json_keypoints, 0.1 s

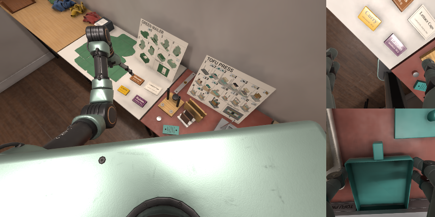R 84 -372 35, -3 3 -100, 71 70 0, 96, tips 0 -59 145, 12 55 147, -12 55 147. L 590 193 266, 0 0 -100, 0 -100 0, 126, tips 0 75 145, 12 -74 147, -12 -74 147. Base. Camera 110 -8 832, 39 -4 -92, -11 -99 0
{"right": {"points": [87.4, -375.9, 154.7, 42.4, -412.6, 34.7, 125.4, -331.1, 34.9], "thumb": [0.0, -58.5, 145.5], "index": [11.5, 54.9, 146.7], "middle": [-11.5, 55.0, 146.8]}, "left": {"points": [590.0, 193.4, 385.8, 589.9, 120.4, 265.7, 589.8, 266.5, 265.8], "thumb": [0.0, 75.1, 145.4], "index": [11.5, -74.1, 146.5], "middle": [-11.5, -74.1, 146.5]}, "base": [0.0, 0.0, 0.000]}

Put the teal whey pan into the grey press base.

{"right": {"points": [89.2, -378.8, 152.9, 50.4, -411.3, 32.9, 122.7, -340.4, 33.0], "thumb": [0.0, -48.1, 146.0], "index": [11.5, 46.9, 147.5], "middle": [-11.5, 47.0, 147.5]}, "left": {"points": [589.8, 193.4, 385.8, 589.8, 120.3, 265.8, 589.7, 266.4, 265.8]}}
